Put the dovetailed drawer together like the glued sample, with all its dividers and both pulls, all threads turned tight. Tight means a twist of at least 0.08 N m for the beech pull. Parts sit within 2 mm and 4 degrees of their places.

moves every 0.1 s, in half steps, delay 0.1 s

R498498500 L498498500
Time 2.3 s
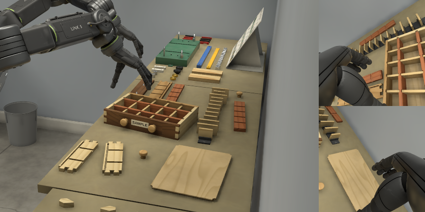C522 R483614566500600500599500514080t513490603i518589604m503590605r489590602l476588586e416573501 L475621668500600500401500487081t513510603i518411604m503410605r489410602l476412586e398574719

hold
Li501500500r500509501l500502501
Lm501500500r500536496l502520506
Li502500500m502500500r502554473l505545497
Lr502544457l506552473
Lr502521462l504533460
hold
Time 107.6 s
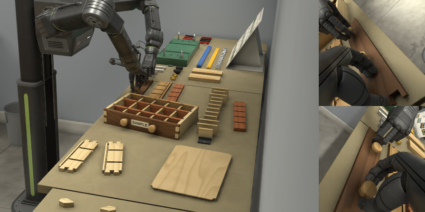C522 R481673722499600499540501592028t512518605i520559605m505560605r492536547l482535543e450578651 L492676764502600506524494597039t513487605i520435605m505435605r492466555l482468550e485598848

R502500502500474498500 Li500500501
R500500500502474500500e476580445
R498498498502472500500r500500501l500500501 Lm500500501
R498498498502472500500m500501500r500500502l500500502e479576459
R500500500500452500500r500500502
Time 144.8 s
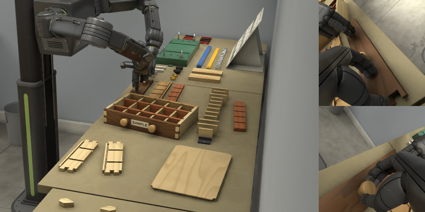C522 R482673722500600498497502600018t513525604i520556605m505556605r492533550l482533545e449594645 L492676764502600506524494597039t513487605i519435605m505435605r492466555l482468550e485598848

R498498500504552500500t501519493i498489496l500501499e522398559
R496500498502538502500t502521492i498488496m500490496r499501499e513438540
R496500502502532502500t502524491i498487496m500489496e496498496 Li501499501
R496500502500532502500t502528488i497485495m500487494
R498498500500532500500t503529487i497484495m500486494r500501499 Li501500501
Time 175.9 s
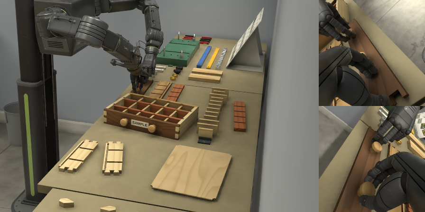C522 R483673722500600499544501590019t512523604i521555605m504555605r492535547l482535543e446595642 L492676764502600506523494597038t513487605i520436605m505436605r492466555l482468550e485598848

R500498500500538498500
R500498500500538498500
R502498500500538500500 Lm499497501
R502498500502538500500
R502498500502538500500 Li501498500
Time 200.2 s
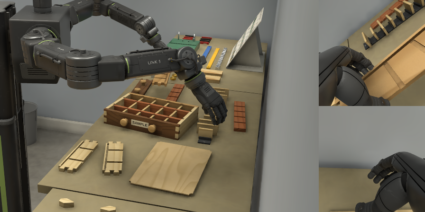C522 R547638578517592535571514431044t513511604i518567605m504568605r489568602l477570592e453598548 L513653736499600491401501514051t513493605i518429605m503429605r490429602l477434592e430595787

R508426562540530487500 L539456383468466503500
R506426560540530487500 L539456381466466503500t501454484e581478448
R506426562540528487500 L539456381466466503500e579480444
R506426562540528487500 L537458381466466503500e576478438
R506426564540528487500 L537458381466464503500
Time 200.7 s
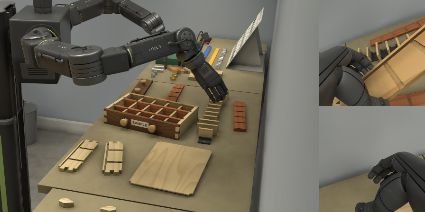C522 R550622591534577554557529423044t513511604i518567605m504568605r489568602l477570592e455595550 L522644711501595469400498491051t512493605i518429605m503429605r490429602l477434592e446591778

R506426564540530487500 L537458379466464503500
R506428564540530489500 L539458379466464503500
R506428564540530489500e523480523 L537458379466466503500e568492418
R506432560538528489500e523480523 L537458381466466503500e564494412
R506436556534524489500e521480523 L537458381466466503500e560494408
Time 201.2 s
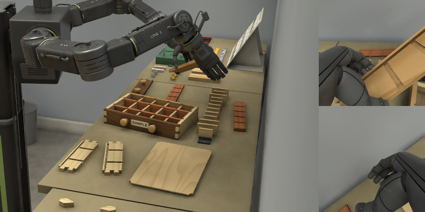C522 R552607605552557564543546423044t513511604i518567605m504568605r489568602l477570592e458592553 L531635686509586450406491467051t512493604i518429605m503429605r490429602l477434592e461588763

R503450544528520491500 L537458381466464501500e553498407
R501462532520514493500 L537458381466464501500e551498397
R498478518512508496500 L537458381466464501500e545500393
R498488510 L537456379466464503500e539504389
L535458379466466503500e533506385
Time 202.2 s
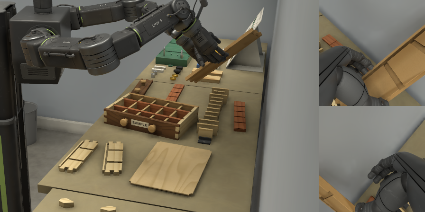C522 R553597613564541565536559428044t513511604i518567605m504568605r489568602l477570592e461589557 L548618636536558427431464437051t512493604i518429605m503429605r490429602l477434592e478587719

L507488474
L502492488
hold
L498496502498500498500
hold
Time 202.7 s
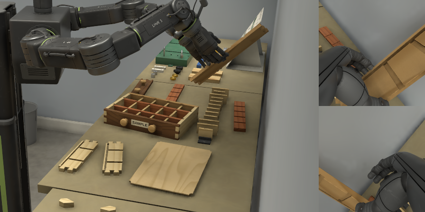C522 R553597613564541565536559428044t513511604i518567605m504568605r489568602l477570592e461589557 L550616629542553426436459435051t512493604i518429605m503429605r490429602l477434592e478588711

hold
R504502508t500505500i500495500m500495500r500495500l500496500 L496498502
R510506516498498498500
R523512529496496498500t500505500i500495500m500495500r500495500
R533518541494494498500t500504500i500495500m500495500r500495500l500497500
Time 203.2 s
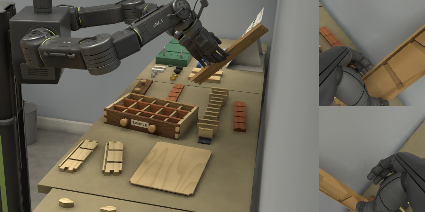C522 R554597614564541565536559428037t513514605i518564605m504564605r489565602l477567592e462589558 L550616629542552426436459435051t512493604i518429605m503429605r490429602l477434592e478588711

R537522545494494500500t500504500i500495500m500495500r500495500l500497500
R535522543t500504500i500495500m500495500r500495500l500496500
R527516533t500504500i500495500m500495500r500495500l500497500
R517510522t500504500i500495500m500495500r500495500l500496500
R506504512t500504500i500495500m500495500r500495500l500496500
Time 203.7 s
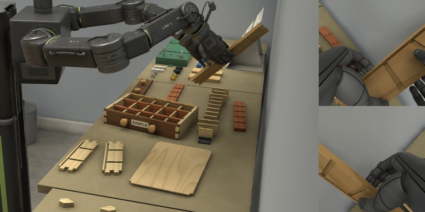C522 R561601622562543566539556427025t513520605i518557605m504557605r489558602l477562592e468590565 L550616629542552426436459435051t512493604i518429605m503429605r490429602l477434592e478588711

Rt500505500i500495500m500495500r500495500l500496500
Rt500505500i500495500m500495500r500494500l500495500 Lt505454484m500515498
Rt500505500i500495500m500495500r500494500l500495500
Rt500505500i500495500m500495500r500494500l500494500
Rt499501500i500494500m500495500r500494500l500494500
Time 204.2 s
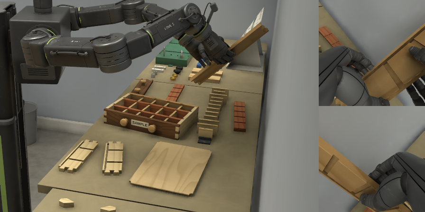C522 R563602623562543566539556427011t513526605i518549606m504550605r489549602l476556592e469590566 L550616629542552426436459435051t513493605i518429605m503429605r490429602l477434592e478588711

Rt500502499i500497499m500499499r500498499l500493500
Rt501519493i499492496m500496497r501496498l501492500
Rt504536482i498485492m500493495r501494498
Rt506543473i498479488m500489494r501494497l501496499
Rt506541474r501493497l501495498
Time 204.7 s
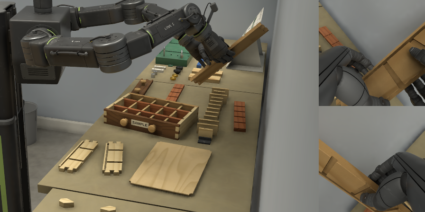C522 R563602623562543566539556427006t513527604i517546605m504547605r489547603l476547593e469590566 L550616629542552426436459435051t513493605i517429605m503429606r490429602l477434592e478588711

Ri500478488r501492496 Lt501464491i500521496m501511498r500505500
Rr501493497 Lt500487499i500507500m500504500r500502500
L500500500t500501500i500499500m500499500r500499500l500499500
Rl502496499 Lt500501500r500498500l500498500
L498500500t500501500i500498500m500498500r500498500l500497500
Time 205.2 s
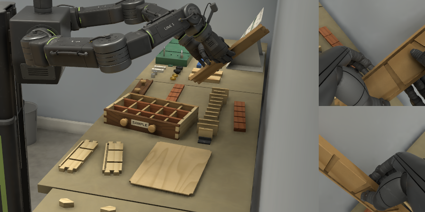C522 R563602623562543566539556427005t513529604i518547605m502547604r489547602l476546592e469590566 L550616629542552426436459435054t513495604i517428605m503429606r490429602l477434592e478588711

Lt500501500i500498500m500497500r500497500l500497500
L496498504t500504499i500494500m500494500r500494500l500493500
L492494510t500509499i500490500m500490500r500490500l499486497
Rt504539475i498475487l500499499 L488488518t500509499m500490499r500491500l500488497
L479480537502502500500t500504501m500495500
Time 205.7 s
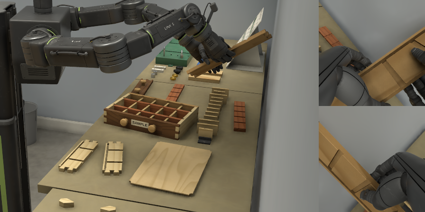C522 R563602623562543566539556427005t515530604i517548605m502546604r490544602l477543592e469590566 L550616630542552426436459435066t513500604i517421605m503422606r489422602l476425591e478588711

R496498500t502538476i498473486m502489495r500496498l499500500 L471474553504504500500t500500501i500501500m501500500r500499500
R494500496496496498500 L464480575510510500500m500502500r500501500e492480580
R492502490494492496500 L458490591516516498500t500498500m500502500e487482598
R487506476488484494500r501496499l501499500 L455508603524524497500e481488609
R485508464482478494500 L455520609528530497500e475494613
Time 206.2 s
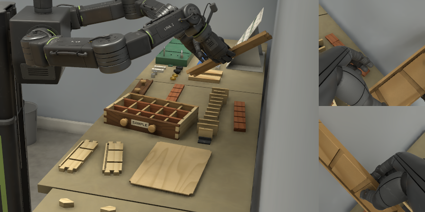C522 R562603622561543566541555427004t515530604i518549606m502546605r489544602l476543591e469591565 L545612640539555427433463436073t513504605i517418605m503418605r489418602l476417589e477584724

R481512453476470493500 L455530613532534497500
R478514445474466491500 L455534615536536497500
R476516441472464491500t501537477i498473485m502489494r500495498 L453536617536538497500
R476516441470464489500 L453538617536538499500e451504601
R476516441470462489500 L453538617536538499500
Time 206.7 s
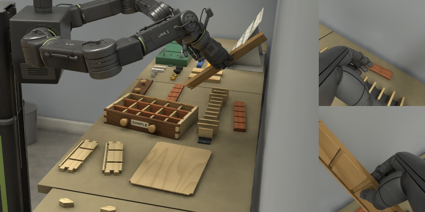C522 R559606613550551570558541429004t515530604i518548606m503546605r490544602l476543592e462593557 L536618663525570433419478446072t513503604i517418605m503418605r489418602l476417589e470584747

R476518441470462489500 L453538617536538497500
R476520441470462491500t500538477m499490495e463506469 L453538615536538497500
R476524441470464493500 L453538615536536497500
R478534441468466495500 L453538613536536497500e434512574
R480548443464470499500m502489494 L453536613536536497500e432510568
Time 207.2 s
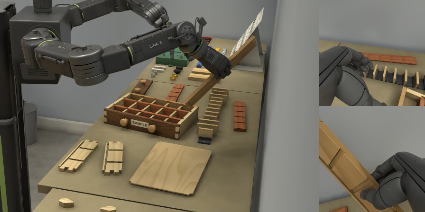C522 R554610600536563569577522441005t515530604i517548606m502546605r489544602l476542592e454595550 L526627687511585448407491466072t513503604i517418605m503418605r489418602l476417589e458586766

R484566442462472503500 L455536613536536497500e430514564
R486580444460476507500 L455538613536536497500e428514558
R487590446458478509500t499538477m499490495r502495498 L453538611536536497500
R487592446456478509500 L453538611536536497500
R486594444456478509500 L453538611536536497500
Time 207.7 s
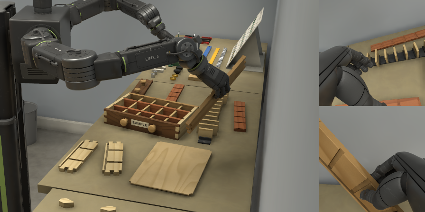C522 R551625588522580556588509453005t515530604i517548606m505546605r489544602l476542592e450598547 L517635710503595469401499489072t513503604i517418605m503418605r489418602l476417589e442589780

R486594444456480509500 L453538609536536497500
R487596446456480509500m502489494 L455536603534534499500
R487596446456480511500 L458532593530532499500
R487596446456480511500 L468526573524524499500
R489596448456480511500 L477518551516518500500
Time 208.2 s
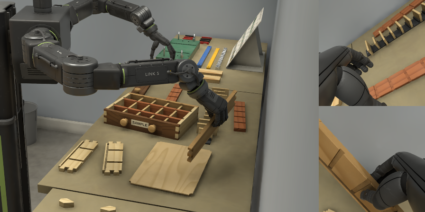C522 R549645576509595531594502465005t514530604i517548606m503546605r490544602l476543592e450602546 L508643733500600492401501514072t513503604i517418605m503418605r489418602l476417589e426595788

R489590450460480509500m500490495l499500500 L487510528510510500500
R489580456464482507500e512510508
R491560466472486505500e512508508 L496500504
R491542476480490505500
R494522486t499537477m501489494l501500500
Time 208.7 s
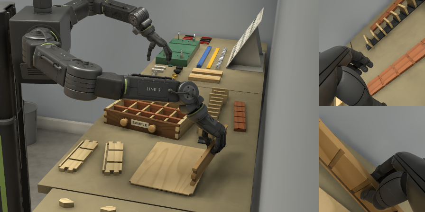C522 R547663566501600505597500477005t514530604i517548606m503546605r490544603l475543592e452605547 L505645740500600500402500522072t513503604i517418605m503418605r489418602l476417589e421597790

hold
R498500498498500500500
R498498500l501499499
hold
hold
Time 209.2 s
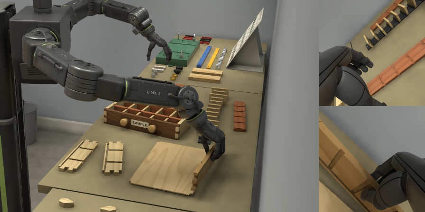C522 R546666564500600500598500480005t514530604i517548606m501546605r490544603l476543592e452606548 L505645740500600500402500522072t513503604i517418605m503418605r489418602l476417589e421597790

R496502502500498498500t498537477m503488493l500498500
R494508502500496496500
R490518500500494492500
R488526500500492490500i498473484l501501500
R488524500500490490500
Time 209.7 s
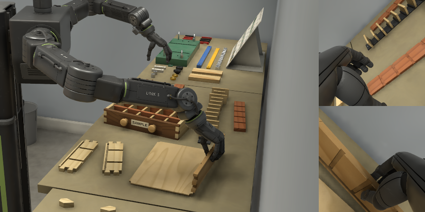C522 R546668564502600500598499481005t514530604i517548606m501546605r490544603l475542592e451607547 L505645740500600500402500522072t513503604i517418605m503418605r489418602l476417589e421597790

R490520500500492492500
Ri498474485l500498499
R496504500
hold
hold
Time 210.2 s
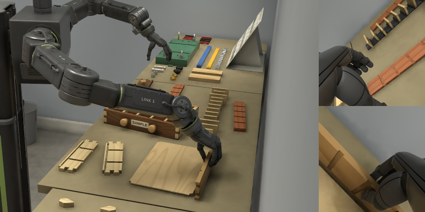C522 R545672564506600500599494486005t513529604i518547605m501546604r490544603l475543591e449608546 L505645740500600500402500522072t513503604i517418605m503418605r489418602l476417589e421597790

hold
R496500502500502502500
R494502504500506504500
hold
R492500504
R492498502
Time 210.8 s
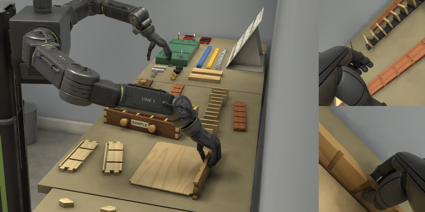C522 R544672564505600500599495483005t513529604i517547605m501546604r490544603l475542591e449608546 L505645740500600500402500522072t513503604i517418605m503418605r489418602l476417589e421597790

R492498502
R494498504
hold
R496498504
R496498504500498500500
